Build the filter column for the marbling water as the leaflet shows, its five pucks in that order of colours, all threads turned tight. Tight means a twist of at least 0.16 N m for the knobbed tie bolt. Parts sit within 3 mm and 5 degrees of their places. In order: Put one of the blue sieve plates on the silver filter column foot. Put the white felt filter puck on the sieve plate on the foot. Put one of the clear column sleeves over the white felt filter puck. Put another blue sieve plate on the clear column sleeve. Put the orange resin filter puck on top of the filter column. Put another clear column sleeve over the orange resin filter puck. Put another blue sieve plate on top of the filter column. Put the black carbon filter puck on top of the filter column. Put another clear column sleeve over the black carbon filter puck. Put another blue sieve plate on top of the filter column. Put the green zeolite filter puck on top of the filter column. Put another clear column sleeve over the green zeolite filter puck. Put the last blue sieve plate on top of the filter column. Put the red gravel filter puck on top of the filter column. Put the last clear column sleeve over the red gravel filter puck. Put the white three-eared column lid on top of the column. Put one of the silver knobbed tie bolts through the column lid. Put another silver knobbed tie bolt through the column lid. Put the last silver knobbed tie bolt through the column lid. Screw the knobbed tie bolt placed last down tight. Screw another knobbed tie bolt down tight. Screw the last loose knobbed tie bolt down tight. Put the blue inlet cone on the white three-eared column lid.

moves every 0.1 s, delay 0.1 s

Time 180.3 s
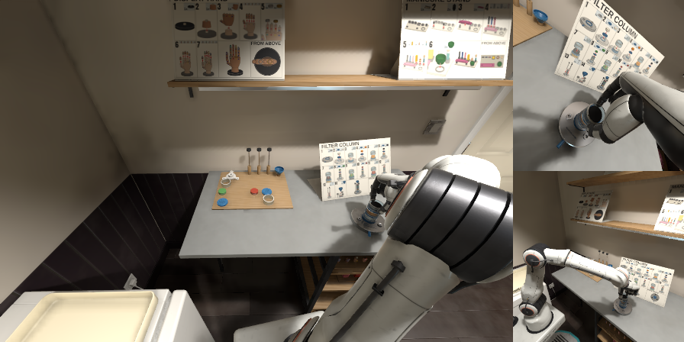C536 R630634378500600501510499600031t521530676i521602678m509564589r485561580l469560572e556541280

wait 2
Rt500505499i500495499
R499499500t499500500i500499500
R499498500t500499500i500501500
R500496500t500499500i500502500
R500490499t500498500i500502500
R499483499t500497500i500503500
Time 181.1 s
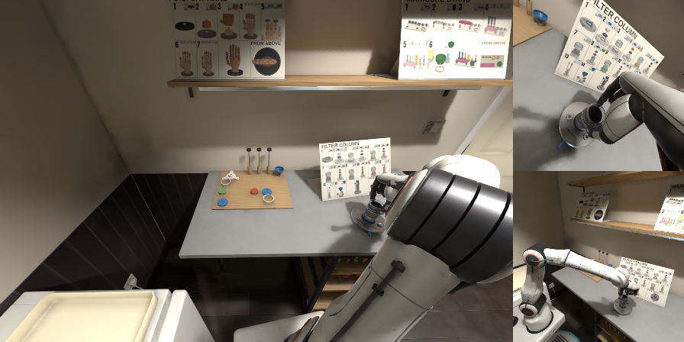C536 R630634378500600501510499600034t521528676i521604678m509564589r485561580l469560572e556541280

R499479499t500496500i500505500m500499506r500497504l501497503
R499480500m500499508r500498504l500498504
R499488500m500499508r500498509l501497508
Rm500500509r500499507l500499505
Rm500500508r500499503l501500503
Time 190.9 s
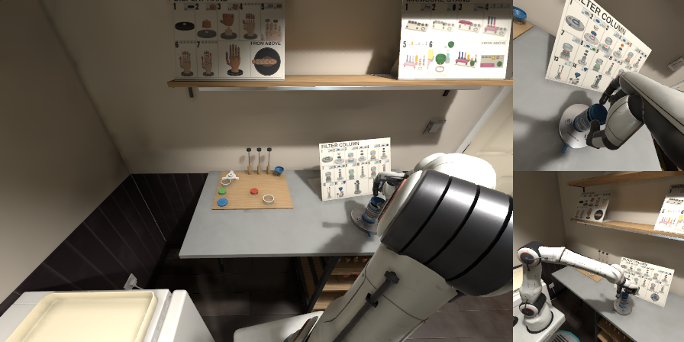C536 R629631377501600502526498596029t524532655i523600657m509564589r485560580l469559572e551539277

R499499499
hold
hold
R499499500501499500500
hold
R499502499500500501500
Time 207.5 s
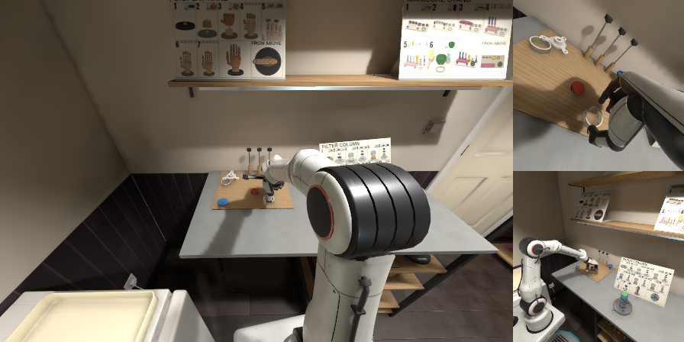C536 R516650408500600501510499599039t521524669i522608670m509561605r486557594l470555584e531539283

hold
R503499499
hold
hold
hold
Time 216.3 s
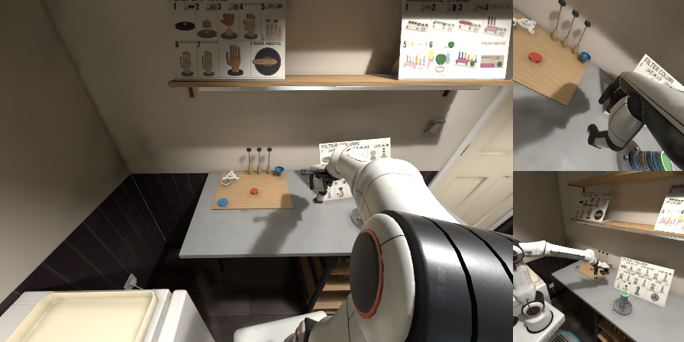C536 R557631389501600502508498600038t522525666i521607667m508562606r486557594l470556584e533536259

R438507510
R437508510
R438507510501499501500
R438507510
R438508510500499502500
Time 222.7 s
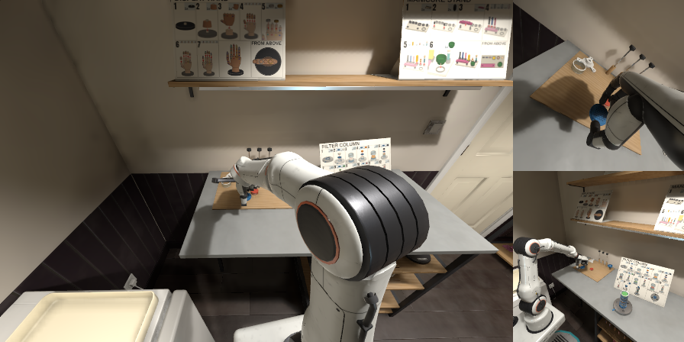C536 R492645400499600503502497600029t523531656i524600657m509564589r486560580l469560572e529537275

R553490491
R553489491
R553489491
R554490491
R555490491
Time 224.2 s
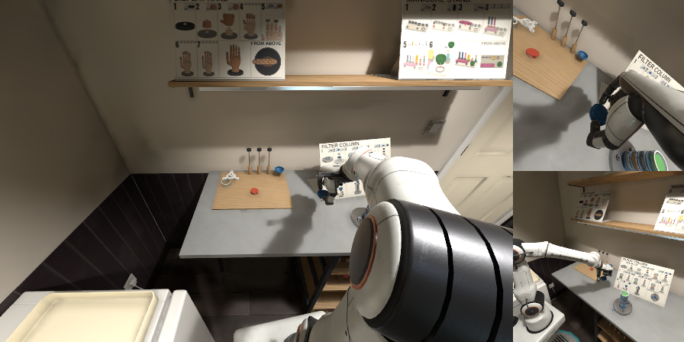C536 R579628385499600504502496600029t523531656i524600657m509564589r486560580l469560572e536536265

R553491491
R553491492
R553491492499501499500i501490497r499501499
R552492491
R551493491
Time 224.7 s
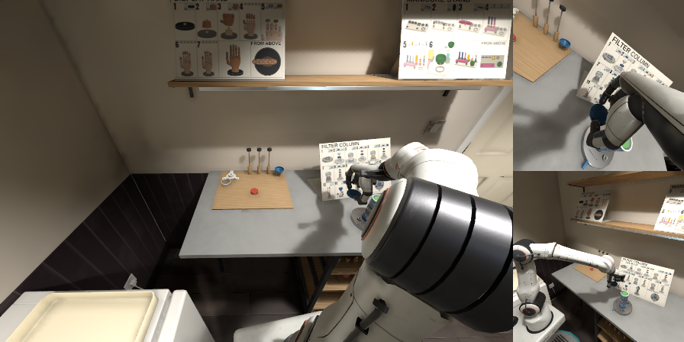C536 R608623381499600503502497600029t523532656i523600657m509564589r486561579l469560572e545537273

R548496492
R537501494
R525505495
R512504497
R504501499
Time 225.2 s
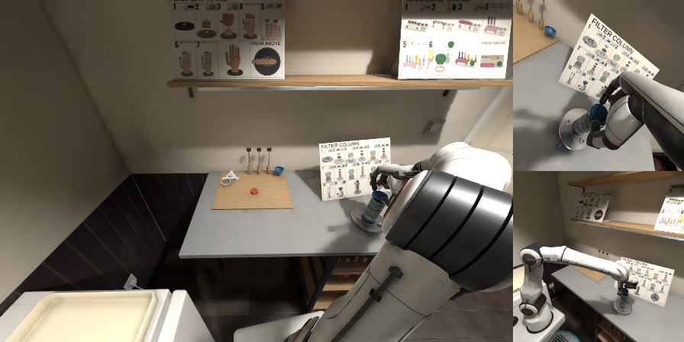C536 R629624377499600503502497600029t523532656i523601657m509564589r485561579l469560572e555540279

R500500500
hold
hold
R499499499
hold
hold
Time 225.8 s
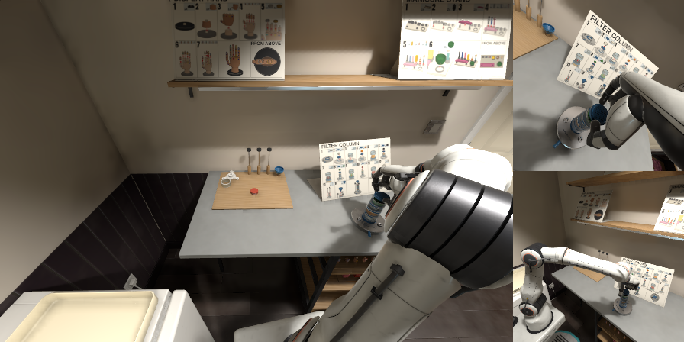C536 R629624377500600503502497600029t523532656i523601657m509564589r485561579l469560572e555540279

R498499499
R497499499
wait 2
R499500500
hold
R499502500500500501500
R500506500499500503500
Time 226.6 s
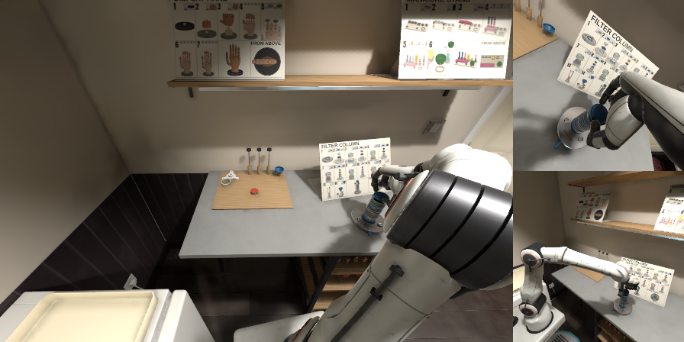C536 R628624377500600503502497600029t523532656i523601657m509564589r485561579l469560572e555540279

R500508500499500503500
R500506500499500502500
hold
hold
hold
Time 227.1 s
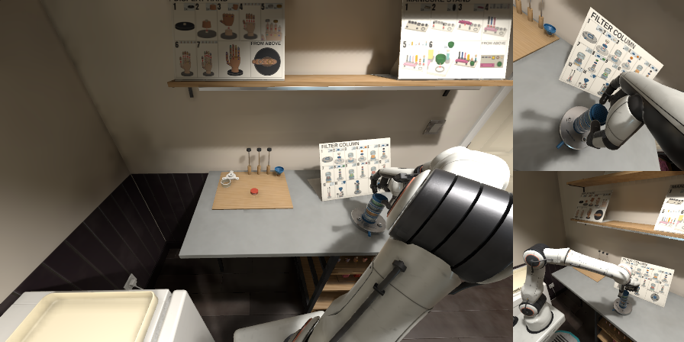C536 R628627378496600502503498600029t523532656i523601657m509564589r485561579l469560572e557541280

R499501499
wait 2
R499500499t500506498i501494498
Rt500501500i500499500
R499499499t500499502i500501502l500500501
R499498500t498498504i499502504l500500501
R499498500t500497505i499503505l501500500
R499497500t496498505i499502505l501500500
R499494499t499499503i499501503m500500501r500500501
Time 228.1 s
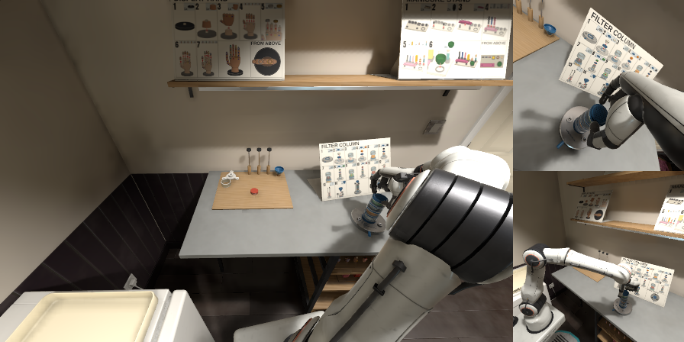C536 R628626378496600501502499600034t521529661i522604663m509564589r485561579l469560572e557541280

R499490499t500499502i500501502m500499507r500499502l500500504
R499485499i500501501m500499508r500497509l501497507
R497482500m500500508r500498506l501496508
R487487504t500499500i500501500m500500508r501496506l501498505
R473495509m500499507r501498505
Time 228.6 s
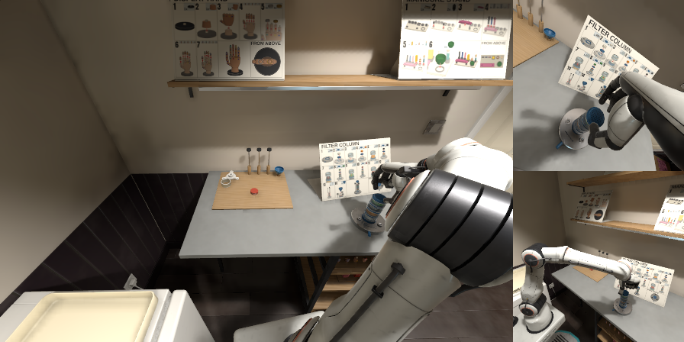C536 R626620378496600502503499600035t522528663i522605665m509563600r486557588l469556581e554540279

R458505515500499499500m500499505l501500502
R448511518m500499503l500500502
R444514519r499501502l500500502
R444513520l500500502
R442513520501499500500r500501502
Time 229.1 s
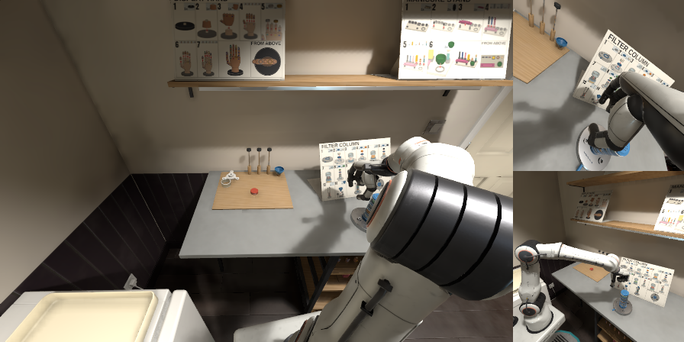C536 R600625388497600501502499600035t522527663i522606665m509562605r486557593l469556584e544538275

R444513519l501499501
R444514519501499500500
R444513520
R443513520
R442513520501499500500
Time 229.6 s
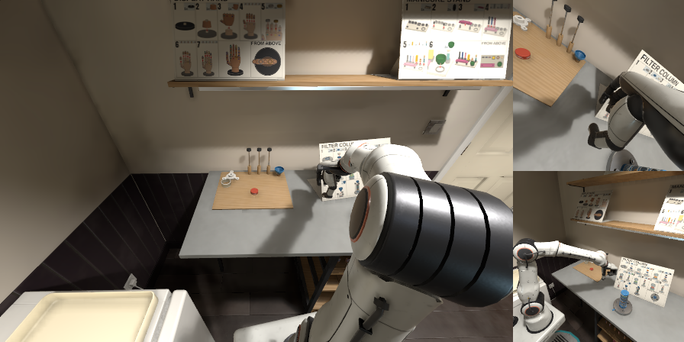C536 R569633399498600501501499600035t522527663i522606665m509562605r486557594l470555585e539537274

R443513520
R443512520501499500500
R443512520
R444512520
R443511520501500500500
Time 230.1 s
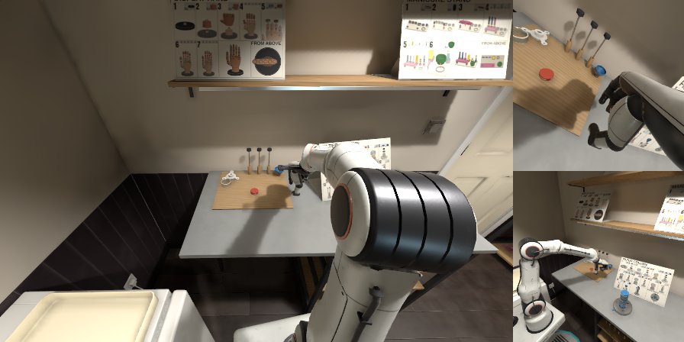C536 R539640410499600501500499600035t522527663i522606665m509562605r486557594l470555585e536538281

R443511520501499500500
R442511520
R443512520
R447512519
R453514517501499500500
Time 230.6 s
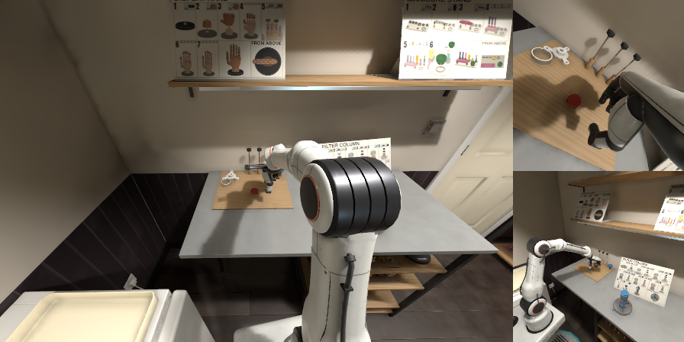C536 R508647421500600500499500600035t522527663i522606665m509562605r486557594l470555585e529542294

R467515512
R480514507
R492508503
R498503500
R500500499
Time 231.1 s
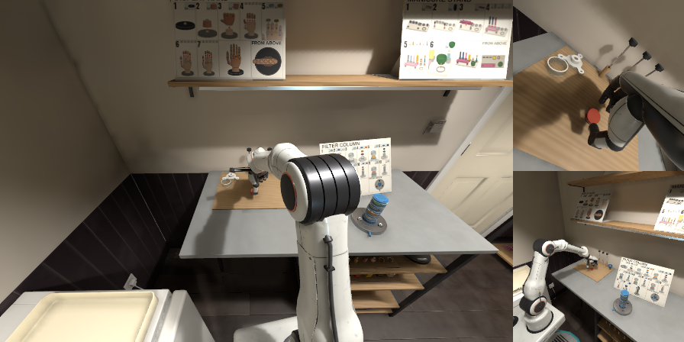C536 R498653425500600501498499600035t522527663i522606665m509562605r486557594l470555585e525545300

hold
R501499500
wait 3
R502499499
hold
hold
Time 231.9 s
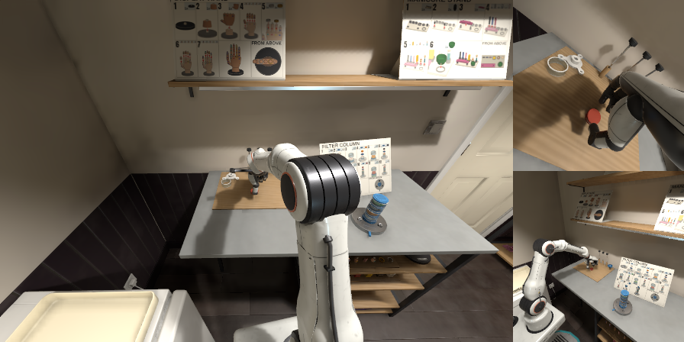C536 R498653425500600501498499600035t522527663i522606665m509562605r486557594l470555585e525545300

R501499499
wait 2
R500507499t501502498i500499500
R500516498t500504499i500496499m500500499r500500499l500500499
R500518498t500501497i500498496m500500501r499500500l501500500
R501513499t500502500i500498500m500500499l500500499
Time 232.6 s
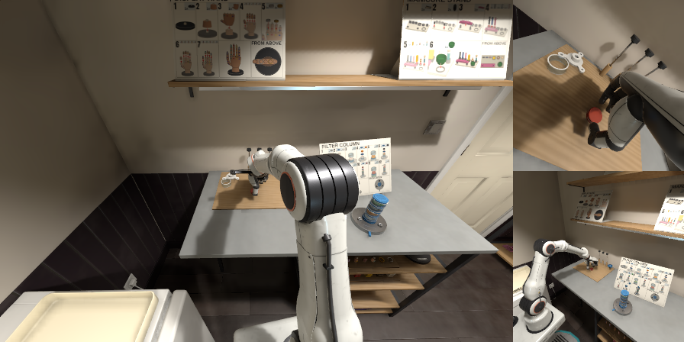C536 R498658425500600501498499600032t522530662i522603664m509562605r486557593l470555584e525546302

R501507499t501506498i501495499m500500496r500501497l500501497
R501503499t500500501i500499499m500501500r501500500l500500501
Rt500503499i501496497m500500499r500500498l501500499
Rt500506498i501494497m500500496r500500496l501501496
Rt500508498i501492497l501501496
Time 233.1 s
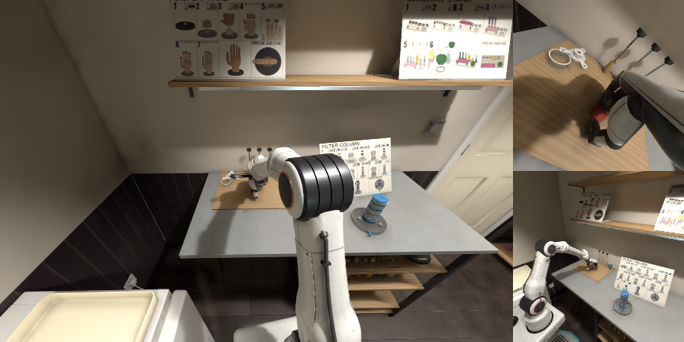C536 R498660425500600501498499600026t522534660i523599661m509562603r486557592l470556583e524547303

Rt501505498i501495498m500500495r500500496l501501496
Rt501500499i500500499m500500496r500501496l501501497
Rm500500496r500501496l500501497
Rt500501498i500499498m500500496r499501496l500501497
R500496499m500500496r499501496l500501497
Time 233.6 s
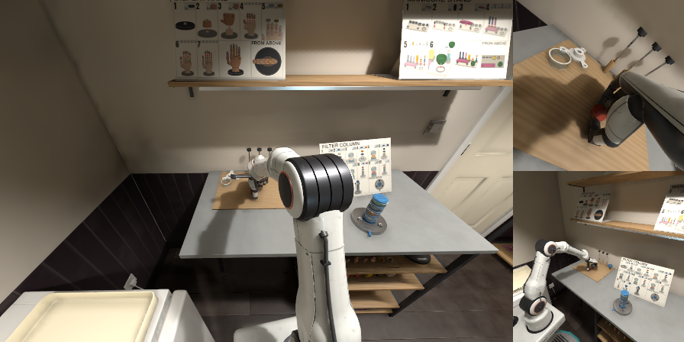C536 R498661425500600501498499600022t523536658i523597659m509562594r486558584l470558576e524547303

R500492499t501506495i501494495m500500496r499501496l500501497
R501485499m500501497l500501497
R503481499t501508496i501492497m500501497r500502498
R512479496t501508498m500502498
R524480491r500502499
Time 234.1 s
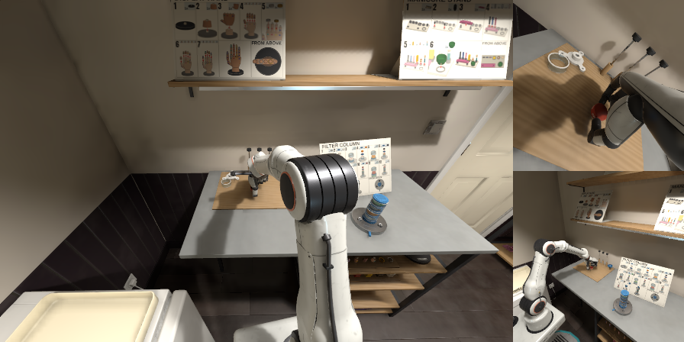C536 R499654425500600501498499600021t523537655i524596656m509563589r486560580l469560572e526545299

R538481486i501493498
R548483482
R551486481
R551486481
R551486481
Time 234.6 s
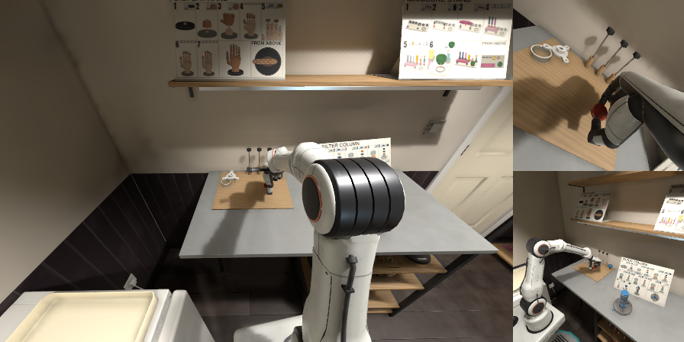C536 R521645417499600502498498600022t523537655i524595657m509564589r486561579l469560572e533540287

R552486481
R551486481
R552485481
R552485481
R550486481
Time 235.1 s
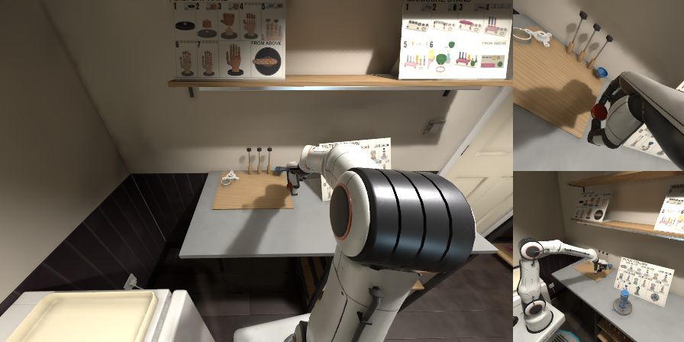C536 R549638407499600502498498600021t523537655i524596657m509564589r486561579l469560572e537537277

R552487480
R551486481
R552486481
R552486481
R551487481
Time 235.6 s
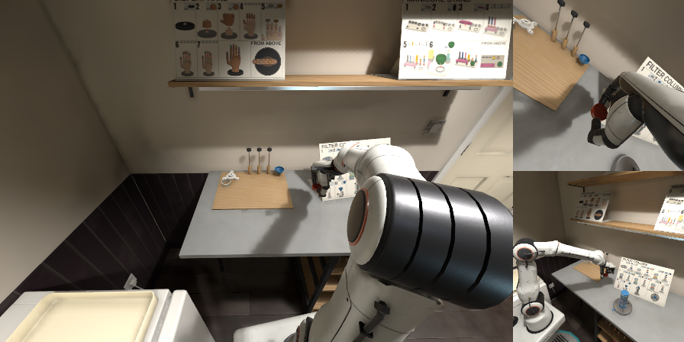C536 R576630397499600503498497600021t523537655i524596657m509564589r486561579l469560572e540537273

R551488481
R552488481
R551488482
R551489481
R552490481
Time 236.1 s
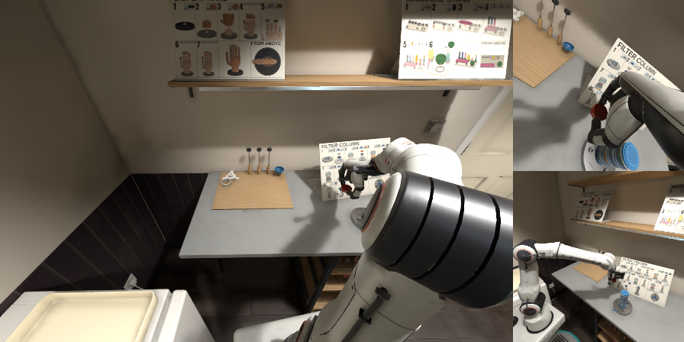C536 R607623386499600502498498600021t523537655i524596657m509564589r486561579l469560572e546538275

R550491481
R548493482
R536499486
R523504491
R511504496
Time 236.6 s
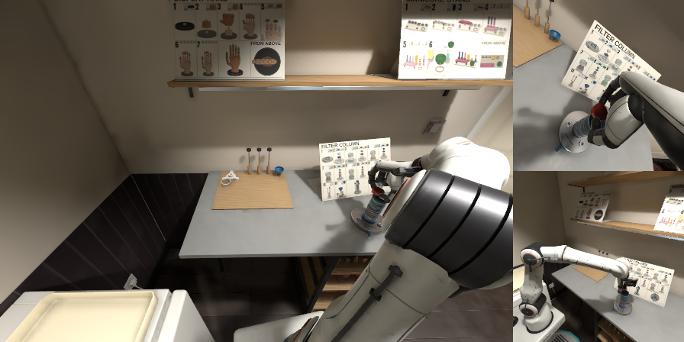C536 R628621378499600502498498600021t523537655i524596657m509564589r486561579l469560572e556541279

R505501498
hold
hold
hold
hold
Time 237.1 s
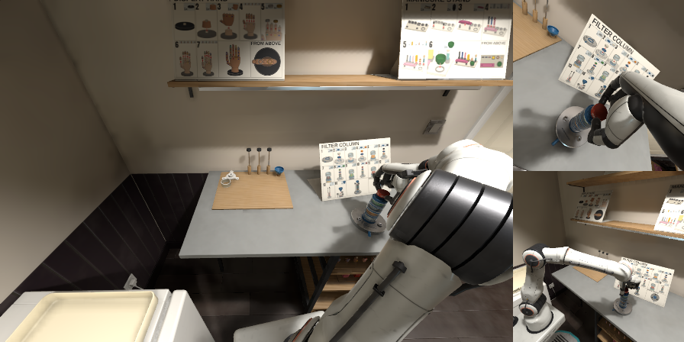C536 R630622377500600502498498600021t523537655i524596657m509564589r486561579l469560572e556541280

hold
R497500500
hold
hold
hold
R500503498
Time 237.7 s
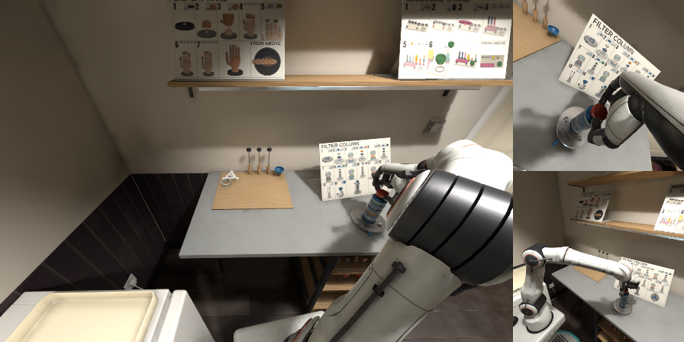C536 R629622377500600502498498600021t523537655i524596657m509564589r486561579l469560572e556541279

R500506498
R500506499
R500503500
R499501499
hold
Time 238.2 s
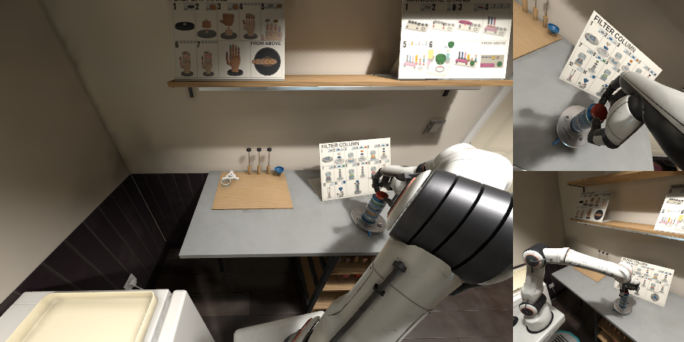C536 R630625377500600502498498600021t523537655i524596657m509564589r486561579l469560572e556541280

hold
hold
R500499501
hold
R499499501
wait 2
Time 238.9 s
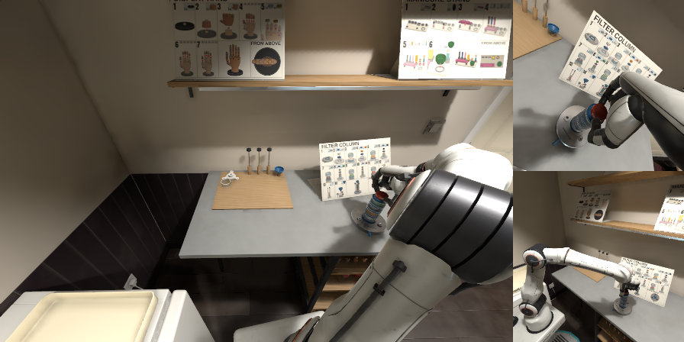C536 R630625378500600502498498600021t523537655i524596657m509564589r486561579l469560572e557541280

hold
Rt500504499i501496499
R500498499t501500500i500499500
Rt500499500i500501500
R499497499t500498500i500502500
R499494500t499498500i499502500
R499489500t499497500i499503500
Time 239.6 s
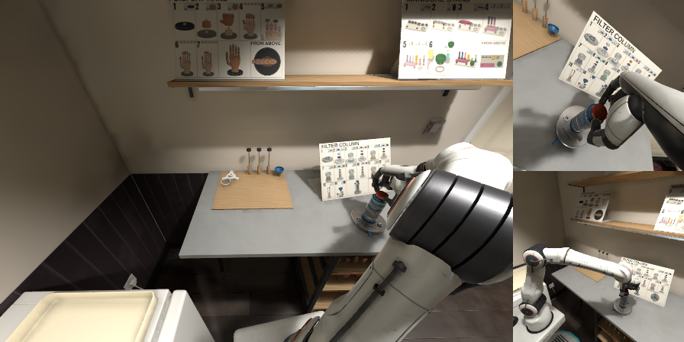C536 R630623378500600502498498600026t523534655i523598657m509564589r486561579l469560572e557541280

R499485499t496493507i498508507m500498506r500498505l501498505
R497482500t497493511i499506510m500497510l500498504
R487483504500498500500t498494510i499504508m500497511r500498510l501497508
R474488508500496500500i500503505m500500509l500499505
R458498513500494500500t501499502i499503503m500501506r500500505l500500504
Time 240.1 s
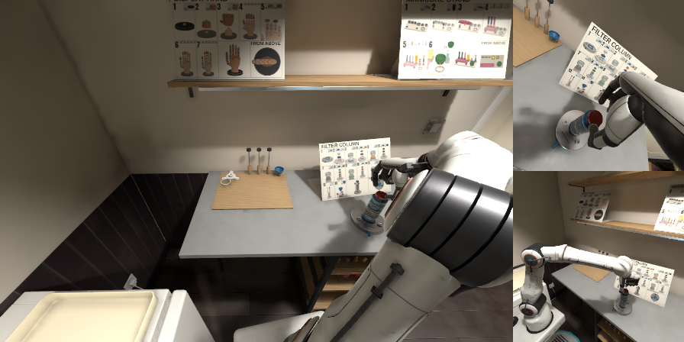C536 R622616380500600502494498600038t520526668i522607669m509561602r486558590l469556580e553540279

R446505518500492500500m500501504r500500503l500500502
R441508520500491500500t501499500r500500503l501500502
R440508520500491500500l501500502
R440509519500491500500r500499502l501500502
R441509519500491501500
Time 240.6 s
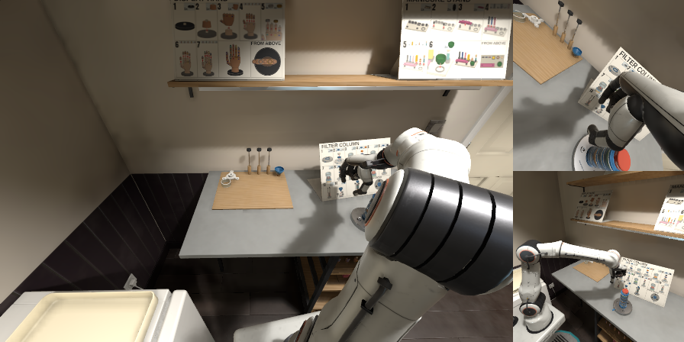C536 R594620390501600501479499598039t521525668i521609670m509562605r486558593l470556583e545538276

R441510520501492501500l500499501
R441510521501492501500
R440510520501491501500
R441510521501491501500
R441511521501491501500
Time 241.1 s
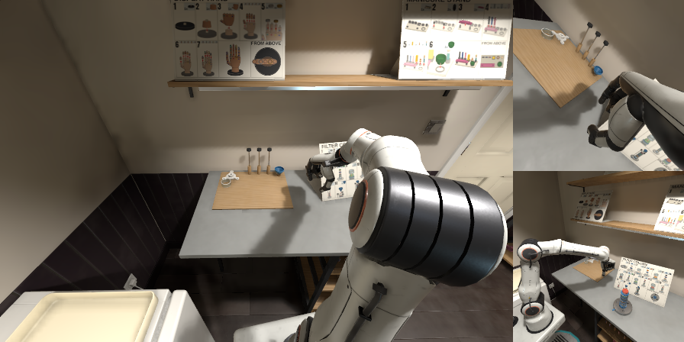C536 R559626403500600500462500593039t521525668i521609670m509562605r486557594l469555584e541538279

R442511521501491501500
R441511522501491501500
R442510522501492501500
R443510522501492502500
R441511522501491502500
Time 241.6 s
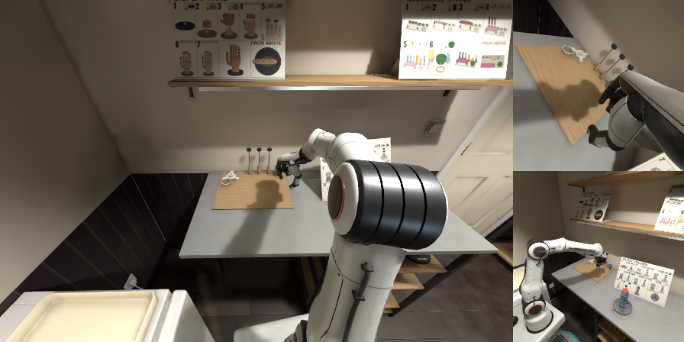C536 R527633415500600500447500585039t521525668i521609670m509562605r486557594l469555584e538540289

R442511522502491501500
R443510522502492501500
R442510522501492502500
R443510522501491502500
R443510522501491501500
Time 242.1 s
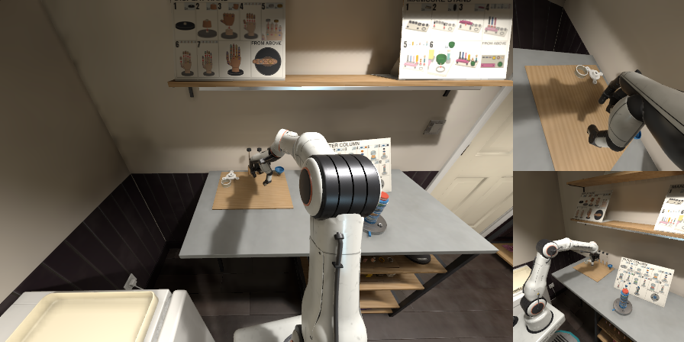C536 R499638426500600499435500576039t521525668i521609670m509562605r486557594l469555584e531547304

R442510522502492501500
R442511523502492501500
R443511523501491502500
R446513522501491502500
R450514520502492502500
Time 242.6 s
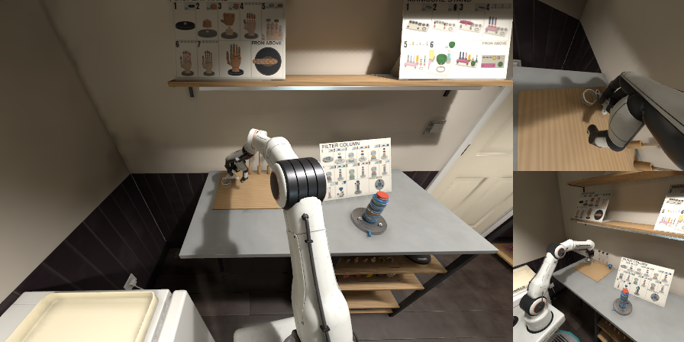C536 R465645439500600499422501563039t521525668i521609670m509562605r486557594l469555584e520561322

R464515514502494501500
R479513509502496501500
R491508505
R498502502501500502500
hold
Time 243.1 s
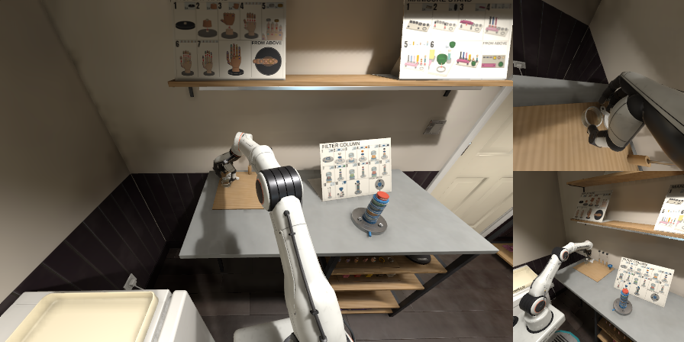C536 R456650442499600500419499559039t521525668i521609670m509562605r486557594l469555584e515570329

hold
R501500500
hold
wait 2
R502498499
R503498499
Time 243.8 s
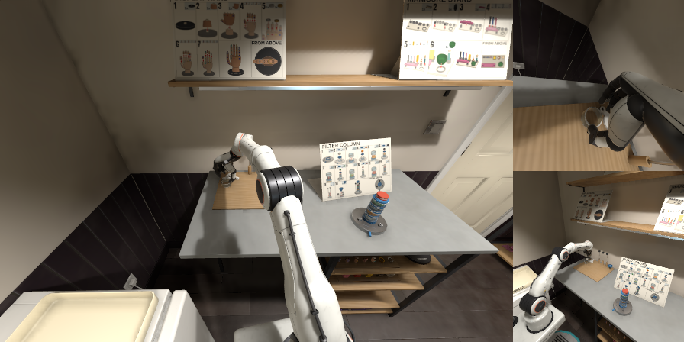C536 R456651443499600501419499559039t521525668i521609670m509562605r486557594l469555584e515570329

hold
R502499499
hold
hold
R501507499
R501516498
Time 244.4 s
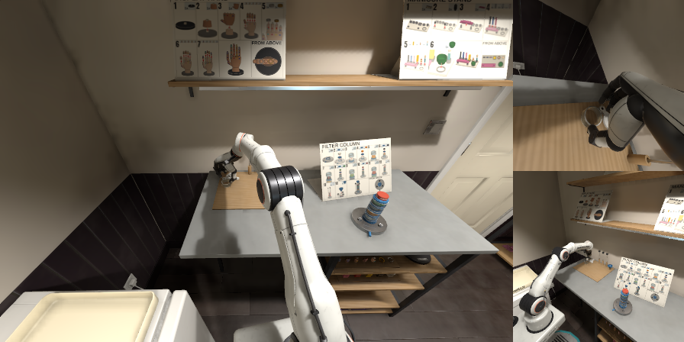C536 R457651443499600501419499559039t521525668i521609670m509562605r486557594l469555584e515570329

R501518498
R501513499
R501507499
R501503499
hold
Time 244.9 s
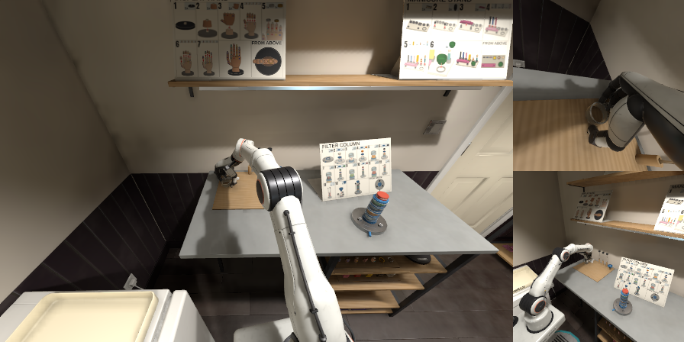C536 R457658442499600501419499559039t521525668i521609670m509562605r486557594l469555584e515571329

hold
Rt501505492i501495491
Rt501505491
Rt501504491i501496491
Rt501502497i500500501
Rt500502503i500497502m500500499r500500499l501500499
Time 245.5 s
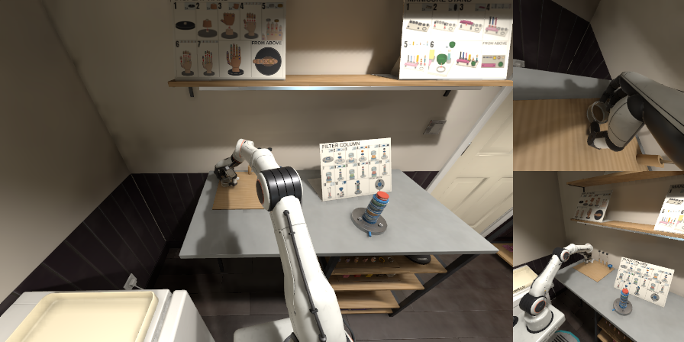C536 R457658442499600501419499559032t523530658i522604660m509562605r486557594l469555584e515571329

Rt500504503i501494500m500500495r500500496l501501496
Rt499506502i501492498
Rt500507499m500500495r500500496l501501496
R501497499t501507497i501494497m500500496r500500496l501501497
R501494499m500500496r500500496l501501497
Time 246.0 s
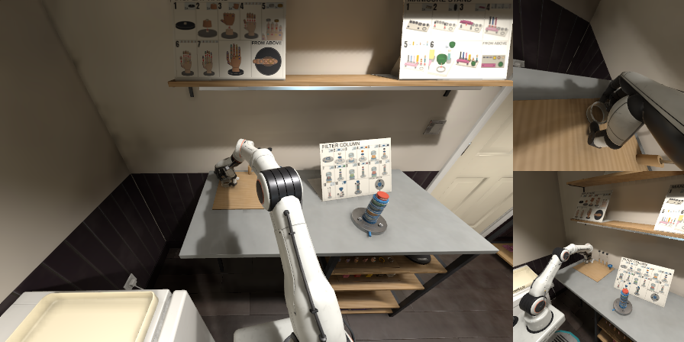C536 R457658442499600501419499559030t522530661i522602661m509562598r486557588l470557579e515571329

R501489499m500500496r500501496l500501497
R501483499t500507498m500500496r500501496l500501497
R507480497m500500496r499501496l500501497
R518480493500502500500m500500496r499501496l500501497
R531482488500504500500
